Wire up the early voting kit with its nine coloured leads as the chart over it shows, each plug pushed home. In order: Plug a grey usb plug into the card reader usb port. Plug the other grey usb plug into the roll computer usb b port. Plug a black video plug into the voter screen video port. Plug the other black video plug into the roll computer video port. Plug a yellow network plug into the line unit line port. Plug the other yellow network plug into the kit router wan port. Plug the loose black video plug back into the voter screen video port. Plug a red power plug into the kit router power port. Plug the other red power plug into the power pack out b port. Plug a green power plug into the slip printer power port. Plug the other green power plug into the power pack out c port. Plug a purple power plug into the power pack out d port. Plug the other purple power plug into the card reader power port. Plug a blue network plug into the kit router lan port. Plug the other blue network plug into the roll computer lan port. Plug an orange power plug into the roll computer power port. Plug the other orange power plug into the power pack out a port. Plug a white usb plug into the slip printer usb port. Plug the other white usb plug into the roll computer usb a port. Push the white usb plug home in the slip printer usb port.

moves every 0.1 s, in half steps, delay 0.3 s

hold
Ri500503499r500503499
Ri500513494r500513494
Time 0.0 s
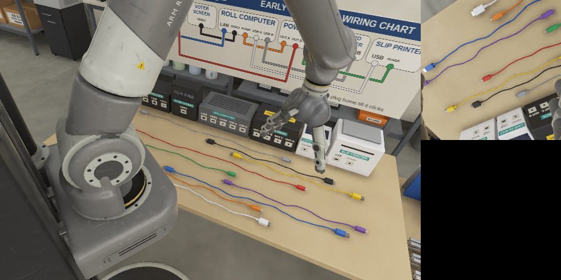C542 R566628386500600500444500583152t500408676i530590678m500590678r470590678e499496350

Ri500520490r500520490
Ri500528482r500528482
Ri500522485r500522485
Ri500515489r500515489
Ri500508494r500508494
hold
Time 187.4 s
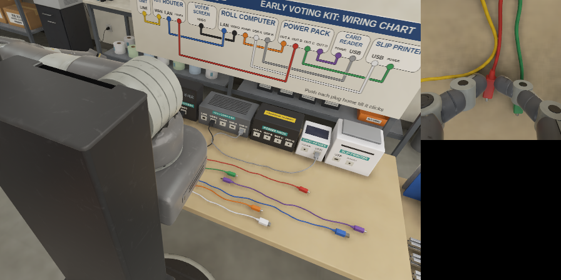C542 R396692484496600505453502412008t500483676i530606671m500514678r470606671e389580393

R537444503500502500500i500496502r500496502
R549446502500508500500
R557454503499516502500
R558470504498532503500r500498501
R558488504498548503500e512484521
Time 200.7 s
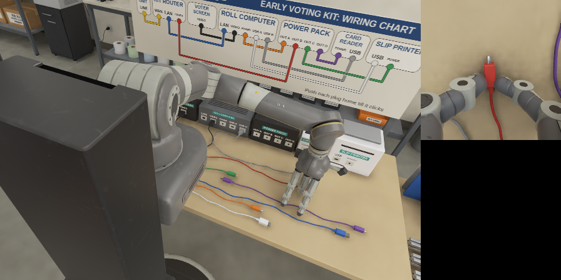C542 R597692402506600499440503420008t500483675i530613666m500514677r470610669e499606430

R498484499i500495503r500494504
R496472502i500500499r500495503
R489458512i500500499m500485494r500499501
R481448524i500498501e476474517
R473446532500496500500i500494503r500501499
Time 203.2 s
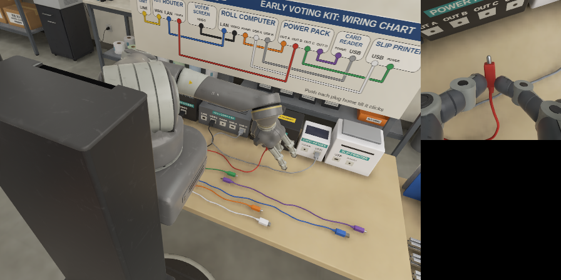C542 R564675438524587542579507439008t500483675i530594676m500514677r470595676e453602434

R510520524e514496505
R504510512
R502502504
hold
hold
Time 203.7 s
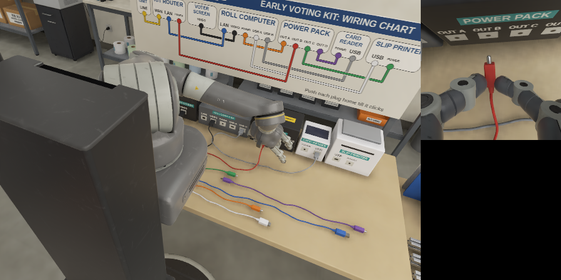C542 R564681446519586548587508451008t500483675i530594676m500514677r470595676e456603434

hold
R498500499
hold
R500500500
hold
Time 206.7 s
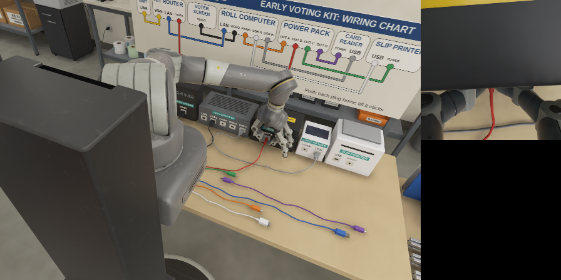C542 R568685456502599510586503450007t500483675i530595676m500514677r470595676e470600437

R509500518503504499500
R509502516
R509502516501502498500
R509502516
hold
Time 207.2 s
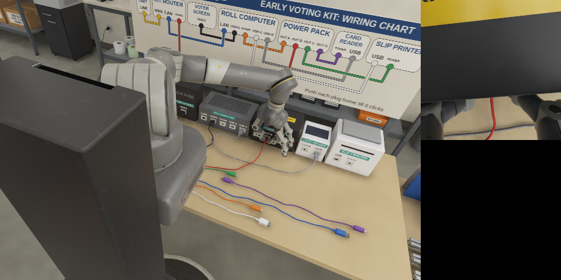C542 R569684457503599510584503446007t500484675i530596676m500514677r470594676e471599437

hold
R504500508
R502500501t500516493m500476489
R500500500t500505498m500492497
Rt500499500m500501500
Rt500498500m500502500
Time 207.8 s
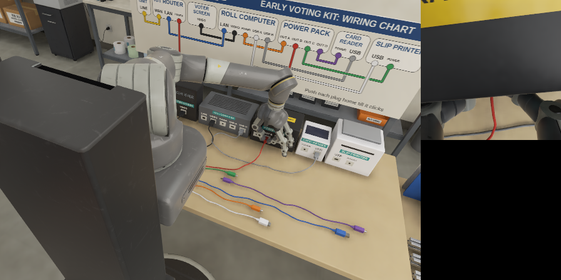C542 R569684457503599510584503445007t500484675i530595676m500514677r470594676e471599437

Rt500497500m500503500
hold
Rt500498500i500502499r500502499
Ri500503499
Ri500503498
Ri500503499
Ri500502499
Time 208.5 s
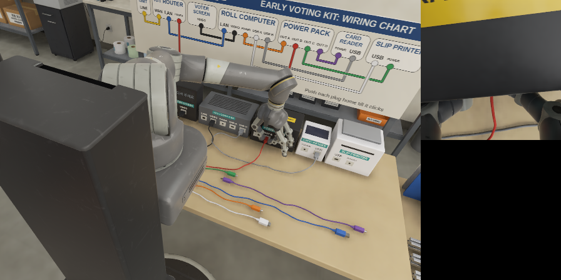C542 R569684457504599511584503445015t500479675i530597676m500518677r470595675e470599437

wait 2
R499492497
R497484493i500499500
R491472484i500509495m500501500r500511495e489492502
R488462475500504500500t500499500i500516490m500502500r500519490
R487466474499520502500t500498500i500516490r500517490
R484478474499536502500i500516489m500502501r500516489
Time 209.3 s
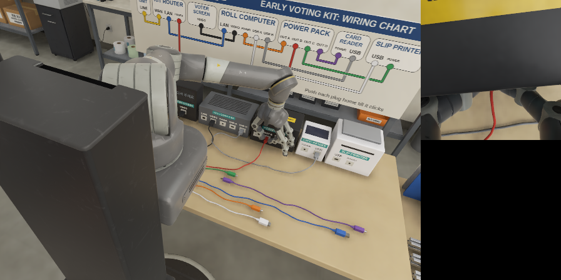C542 R569683457504599511584503446015t500479675i530599675m500518677r470596675e470598437

R485490480499548502500i500512491r500512491
R486498485498558503500i500508493r500510492
R485502487498564503500i500503497e483480503
R487502486498564503500i500503497e486482503
R486502485498562503500r500503497e486480503
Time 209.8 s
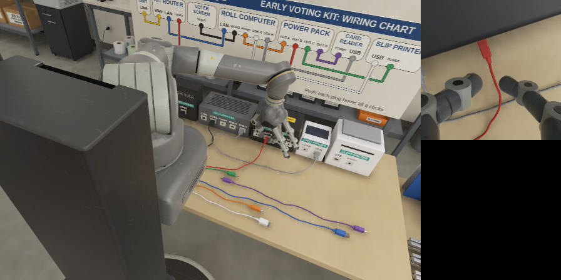C542 R564675450506599509563504423020t500478675i530622659m500520678r470621660e463591439

R486500488499562502500e486478503
R486500488499564502500e486476503
R486500485499564502500i500505496e493476503
R486500485499562504500e498474503
R486502485501562503500i500503497
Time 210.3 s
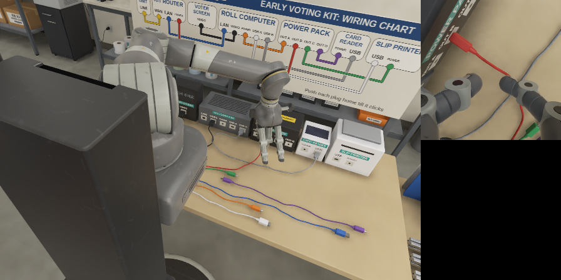C542 R561676446507600505512504401020t500477675i530621660m500521678r470621660e460586439

R487502486499564502500
R486500488501564503500r500504496
R487500486501562503500e503476502
R486502485501562503500e502480501
R486500485502564501500e502476501
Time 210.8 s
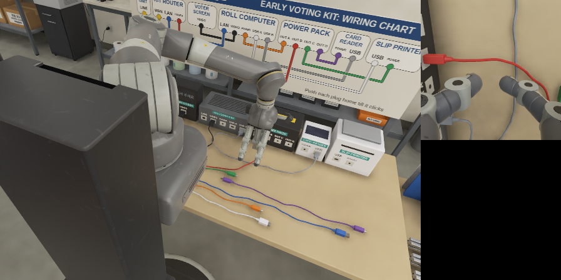C542 R557676442506600501451503413020t500477675i530625657m500521678r470622660e458579440

R486500485502564501500r500505496e502474501
R487502486502562501500e502474501
R487500486502562501500r500503497e500474500
R485500487502564501500e503478499
R486500485502564501500
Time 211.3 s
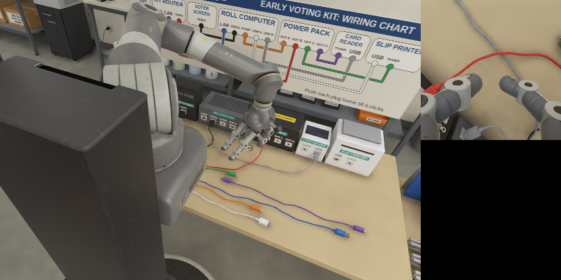C542 R553676438504600500410503458020t500477675i530625657m500521678r470622659e459571440

R486502485502562501500
R486502485502562501500
R486500485502562501500e501478498
R487500486503564499500e494482498
R486500485501564498500e499480497
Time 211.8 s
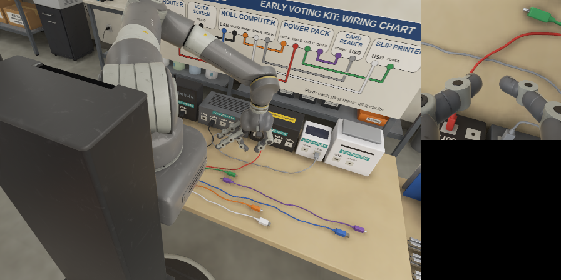C542 R549677434503600500402503518020t500477675i530625657m500521678r470625656e459564440

R486502485501562498500e502476497
R486502485501562498500e502478497
R485500487500564500500e495480497
R485500487501564498500e498480496
R486500485501562498500e498480496
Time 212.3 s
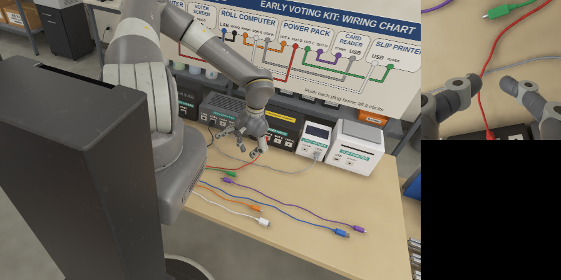C542 R545677430504600501431502572020t500477675i530625657m500521678r470625656e459557440

R486500485501562498500e498480496
R484502484501560498500e498482496
R475510476500550500500e497488498
R465518466500536500500
R466520464500518500500
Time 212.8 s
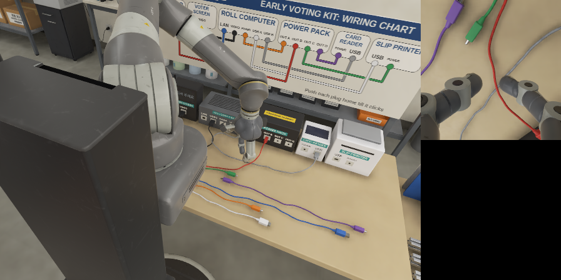C542 R541677426505600499486502599020t500477675i530625657m500521678r470625656e458552439

R470518470
R483510483
hold
hold
R501500498
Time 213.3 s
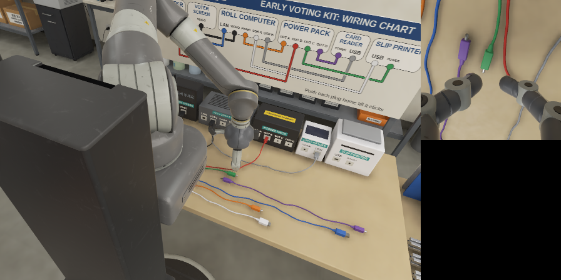C542 R533682418505600498515501599020t500477675i530625657m500520678r470625656e455550438

R501502498
R504510498
R508522496498502499500e507524505
R511532495e510534507
R511536495e514536507
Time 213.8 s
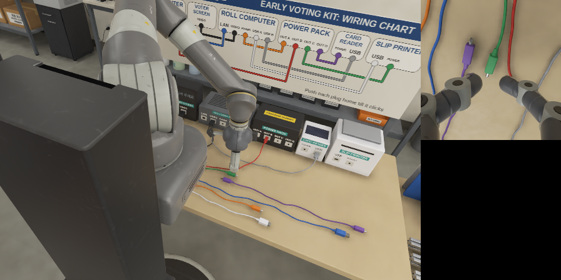C542 R533683417505600498515502599020t500477675i530625657m500520678r470625656e456551438

R505532496
R501524498
R491514503
R484510506
R477506508
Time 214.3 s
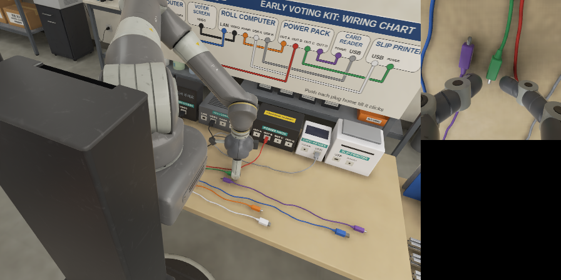C542 R535691416505600497516502599020t500477675i530625657m500520678r470625656e459558440

R474504509t500500501m500502501
R480504508m500503501
R488506506m500504501
R493506503
Rt500499501
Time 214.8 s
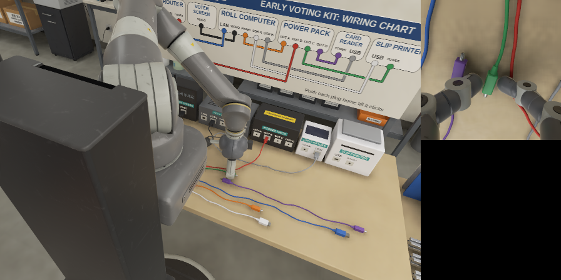C542 R530692418506600497516502599017t500478676i530625657m500518677r470625656e455558439

Rm500504502
Rt500498501
Rt500503500m500499501
Rt500505500m500497501
Rm500496501
Rt500505500m500496500
Rt500505500m500495500
Rt500502499i500499501m500497499r500499501
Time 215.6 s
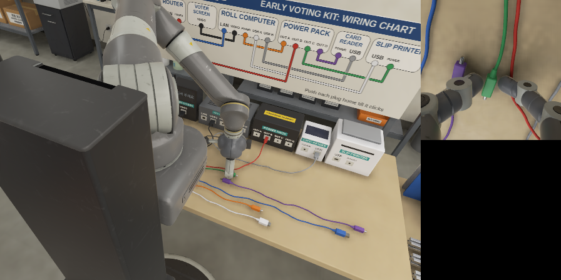C542 R530692418506600497516502599016t500479676i530625657m500518678r470625656e455557439

Rt500506497i500495505m500491496r500495505
Rt500510495i500493506m500484493r500493506
Rt500511495i500493506m500484493r500493506
Rt500510496i500492506r500492506
Ri500492506m500485494r500492506
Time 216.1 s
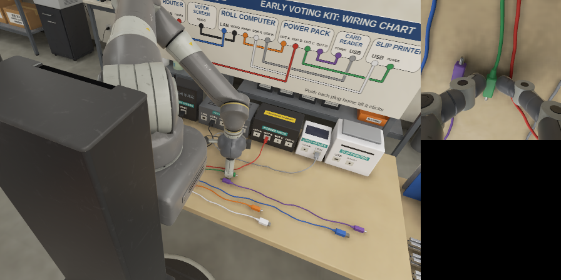C542 R529692418505600497515502599010t500482676i530624658m500516678r470624657e455557439

Ri500492506r500492506
Ri500492505r500492505
R498504503i500492505r500492505
R498500503i500492505r500492505
R499494502i500492504r500492505e494502498
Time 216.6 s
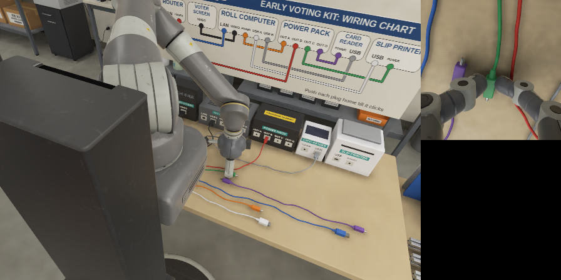C542 R529692418505600497515502599008t500483675i530612667m500515677r470612667e455557439

R502482501
R506470499
R519456496i500495502
R535446495
R553444493499496502500e529474500
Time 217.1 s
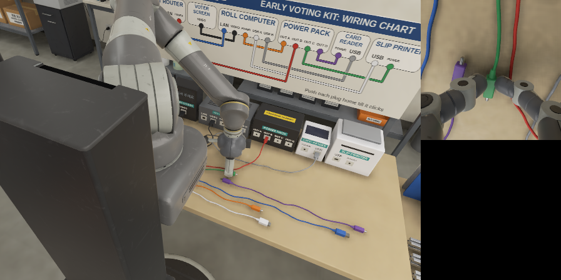C542 R529691419505600497515502599008t500483675i530600674m500515677r470601674e454557439

R568452489500488500500e541490504
R585472486500474500500e559510509
R600488486498462499500e575530511
R608496485498456499500e581538510
R609498483499454497500e587538504
